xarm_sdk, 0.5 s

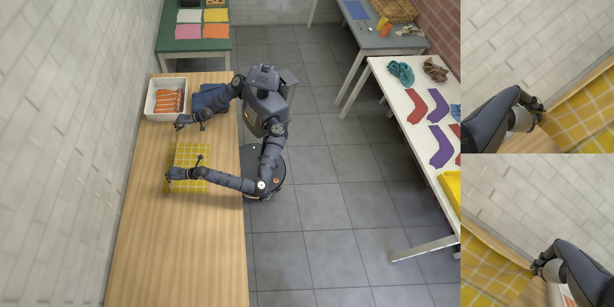R 561 -144 183, 49 -20 -85, 78 -32 53, 0, tips 11 46 124, 21 51 126, 2 53 127, -13 47 122, -28 49 109. L 712 143 173, 44 -29 -85, -70 47 -53, 0, tips 13 -48 122, 27 -51 125, 4 -55 125, -13 -47 122, -28 -49 110. Base. Camera 693 862 1423, -23 -48 -85, -89 45 -1
right.set_servo_cartesian([560.6, -143.5, 182.8, 147.7, -0.1, 67.6])
right.set_gripper_position(0)
right.move_thumb(10.9, 45.9, 124.3)
right.move_index(20.7, 51.1, 125.8)
right.move_middle(2.0, 53.1, 127.4)
right.move_ring(-12.7, 47.3, 121.8)
right.move_little(-27.6, 48.7, 109.2)
left.set_servo_cartesian([711.8, 142.7, 173.3, -147.9, 0.1, -123.8])
left.set_gripper_position(0)
left.move_thumb(13.4, -47.5, 122.1)
left.move_index(26.6, -50.8, 125.2)
left.move_middle(3.6, -54.8, 125.4)
left.move_ring(-12.8, -47.3, 121.8)
left.move_little(-27.7, -49.1, 109.7)
base.move(0.0, 0.0, 0.0)

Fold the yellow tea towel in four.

right.set_servo_cartesian([560.0, -143.8, 183.4, 147.7, 0.1, 67.5])
right.move_thumb(16.1, 62.4, 118.3)
right.move_index(19.5, 38.1, 120.9)
right.move_middle(4.4, 44.7, 122.9)
right.move_ring(-12.7, 48.2, 121.8)
right.move_little(-27.5, 49.3, 109.3)
left.set_servo_cartesian([711.3, 143.4, 173.9, -147.8, 0.1, -123.8])
left.move_thumb(18.4, -71.5, 109.1)
left.move_index(19.4, -36.0, 118.2)
left.move_middle(4.9, -46.8, 121.5)
base.move(0.2, 0.0, 0.0)
